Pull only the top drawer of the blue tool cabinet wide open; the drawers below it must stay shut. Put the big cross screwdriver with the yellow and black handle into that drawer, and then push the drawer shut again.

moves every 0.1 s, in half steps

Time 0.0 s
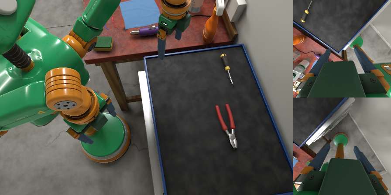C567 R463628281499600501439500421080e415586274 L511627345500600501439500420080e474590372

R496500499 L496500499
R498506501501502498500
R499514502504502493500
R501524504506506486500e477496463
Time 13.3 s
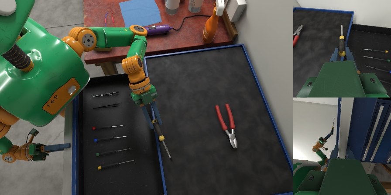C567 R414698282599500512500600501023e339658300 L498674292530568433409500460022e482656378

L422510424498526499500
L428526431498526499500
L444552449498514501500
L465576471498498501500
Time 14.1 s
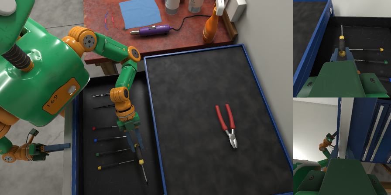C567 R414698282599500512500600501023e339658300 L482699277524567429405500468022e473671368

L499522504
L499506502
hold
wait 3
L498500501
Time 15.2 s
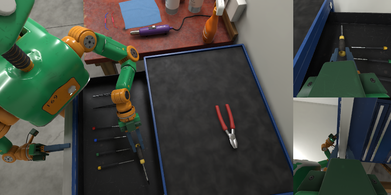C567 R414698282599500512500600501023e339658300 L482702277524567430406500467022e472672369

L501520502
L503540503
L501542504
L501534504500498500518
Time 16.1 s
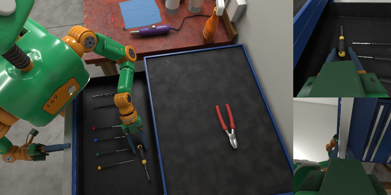C567 R414698282599500512500600501023e339658300 L484711277525567430406500467040e469674371

L495472505
L493444510502500499503
L488432510506500500500
L484430509514500504500
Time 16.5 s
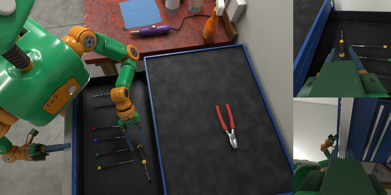C567 R414698282599500513500600502023e339658300 L482700279524570432406500466043e472672370

R501508504 L479434508521500509500
R510506505 L475438507528500511500
R529506508 L473438506532502512500e538460402
R553506512 L477436507533502513500e541440403
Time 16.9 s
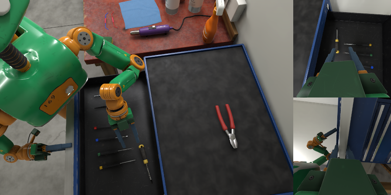C567 R417698283599500513500600502023e340658300 L475685280519584449406501467043e479666353

R579506515 L482440509531500514500e538424414
R597506518 L484444511530500512500e532414429
R605506518 L488454510523502508500e521422448
R602504517 L491466507516502506500e515440471
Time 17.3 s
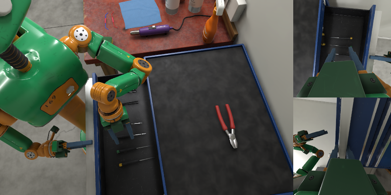C567 R436698285599500513499600502023e346666300 L472674282513593465406501467043e486649338

R601504517496500501500 L495482505e506466486
R602504515 L501496502503500503500e500490494
R602504515 L502502501e499498498
R602502515
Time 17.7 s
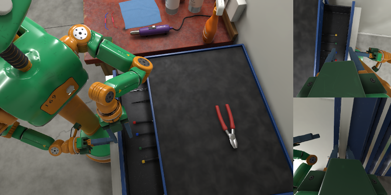C567 R462699289599501514499600501023e358677296 L471672283512595470406501467043e487645336

R601502513498502501500
R599502513
R595500510e581520500
R584500509e576510505
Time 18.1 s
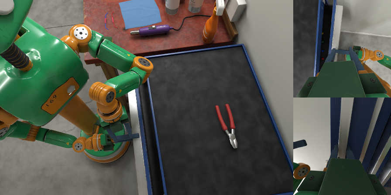C567 R485699292599501514499600501024e377683293 L471672283512595469406501467043e487645336

R567500508e561504501
R547500505
R532500501
R521500500
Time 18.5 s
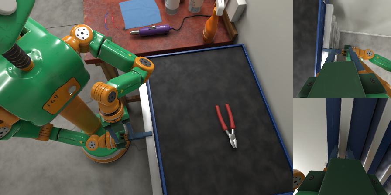C567 R496699294599500514500600501024e388683293 L472672283511595469406500467043e487645336

R508500500
hold
hold
hold
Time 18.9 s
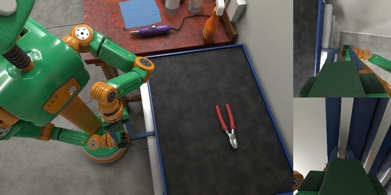C567 R497699294599501514499600501024e390683293 L472672283511595469406500467043e487645336

R497500497
hold
hold
L495502497
hold
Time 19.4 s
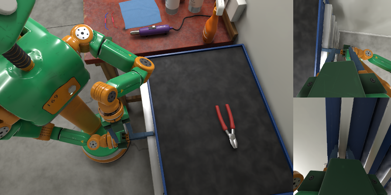C567 R497699294599501514499600501024e390683294 L472672283511595469406500467043e487645336

hold
hold
R497500497498500501524
hold
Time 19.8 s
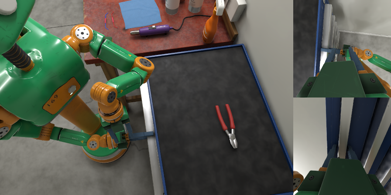C567 R497699294599501513499600501046e390683293 L472672283511595469406500467043e487645336

hold
hold
R485500500500500500504 L498500501
R460500497
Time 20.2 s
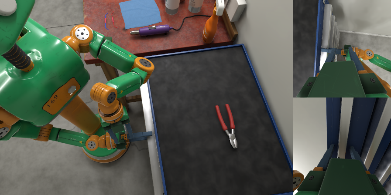C567 R494699293599501513499600500052e388683293 L472672282511595469406500467043e487645336

R436500493500500500506
R421498491
R423498491499500498500
R440500492
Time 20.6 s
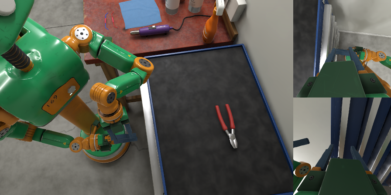C567 R480699291599502513498600500058e373683293 L471672282511595469406500467043e487645336

R465500495
L501500502
R498500501499500498503
hold
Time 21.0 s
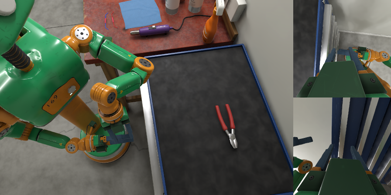C567 R476699291599501513499600500061e370682294 L472672282511595469406500467043e487645336

R498500501500500500500
hold
hold
hold
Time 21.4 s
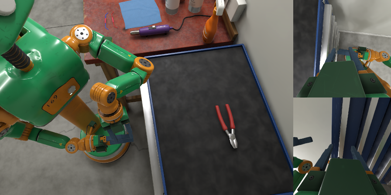C567 R475699291599501513499600500061e370682294 L471672282511595469406500467043e487645336

hold
hold
hold
hold
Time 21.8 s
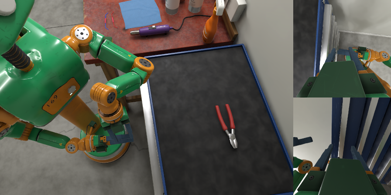C567 R476699291599501513499600500061e370682294 L472672282511595469406500467043e487645336

hold
hold
hold
hold
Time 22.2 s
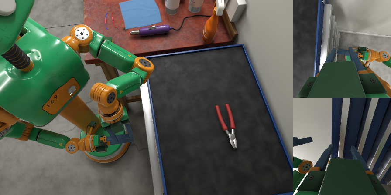C567 R476699291599501513499600500061e370682294 L472672282511595469406500467043e487645336

done
